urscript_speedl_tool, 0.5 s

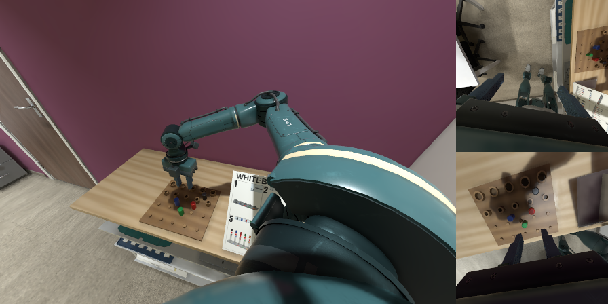R -167 443 399, 0 100 -1, 95 0 -30, 37. L -372 186 26, 0 100 0, 61 0 79, 110. Base. Head -52 36. Camera 629, 0 59 81, 100 0 0

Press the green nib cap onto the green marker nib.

speedl(in_tool([-0.040, -0.056, 0.209, 0.01, 0.01, 0.00]), a=5) # right
rq_move(169) # right
speedl(in_tool([0.000, 0.000, 0.000, 0.00, 0.00, 0.00]), a=5) # left
rq_move(0) # left
set_base([0.000, 0.000, 0.000])
set_head([0.00, 0.00])
